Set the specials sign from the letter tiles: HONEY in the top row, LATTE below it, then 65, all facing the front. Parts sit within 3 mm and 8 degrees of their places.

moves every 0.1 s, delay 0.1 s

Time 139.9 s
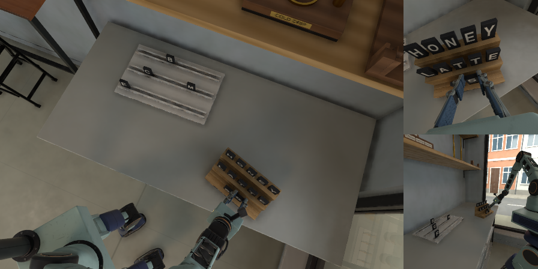C573 R537761264543576549576499434034e478627212

R499502500
R499504500
R500506500
R501506499
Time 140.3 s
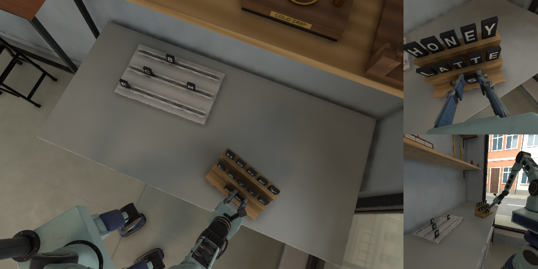C573 R537762264543576549576499435034e479627212

R500505499
R500505500
R500506500
R500506500
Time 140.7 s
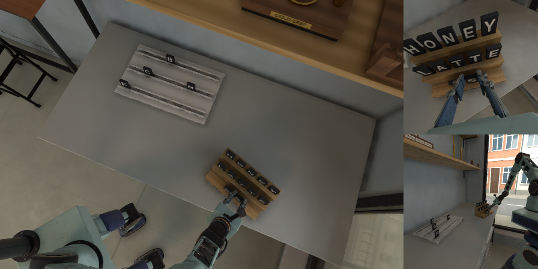C573 R537764264543576549576499435034e480629213

R500504500
R500502500
hold
hold
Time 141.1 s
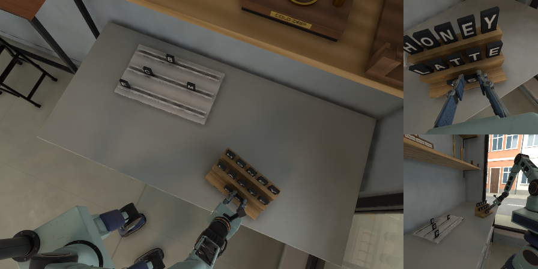C573 R537766264543576549576499435034e481631213

R500500500500500500510
R500500500500500500504
hold
hold
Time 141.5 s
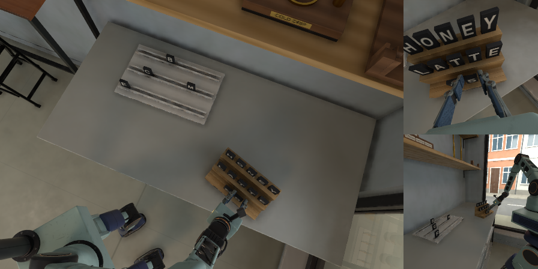C573 R537766263543576549576499435039e481631213

hold
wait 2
R497496497
R494490494
R489479487
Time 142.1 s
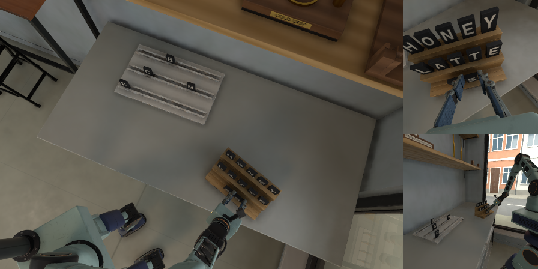C573 R536765263543576549576499434038e481630213

R484470482500500501540
R481464478500500501540
R480463477500499500540
R482468479500499500540
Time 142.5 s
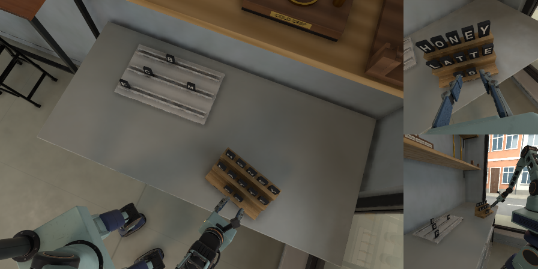C573 R529752255543577548575499434057e470619206

R485474483501500500540
R490483489501500501540
R494490494500500501540
R498496497500499500533e494498494
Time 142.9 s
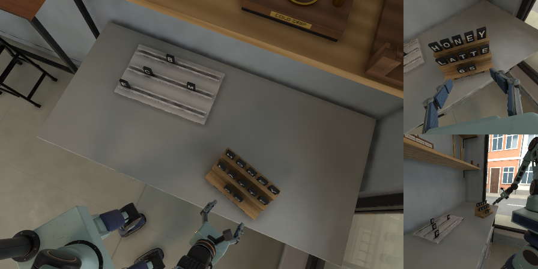C573 R524742248543576549575500434111e458610200

Re498500495
hold
hold
hold
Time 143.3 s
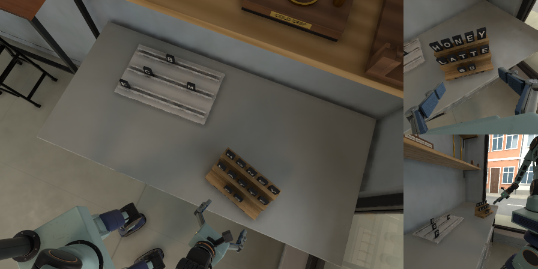C573 R523741248542576549576499435137e456610199

hold
hold
hold
hold
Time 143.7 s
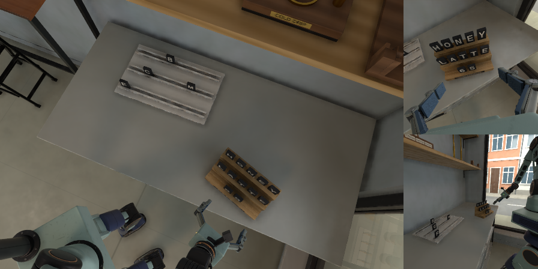C573 R523741248542576549576499435137e456610199

hold
hold
hold
hold
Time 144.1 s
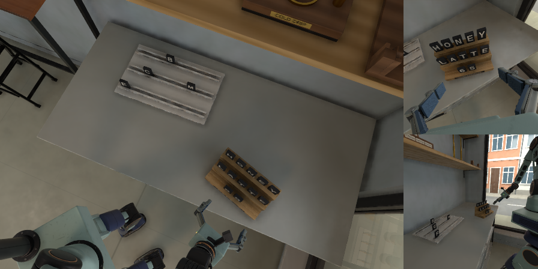C573 R523741248542576549576500435137e456610199

done
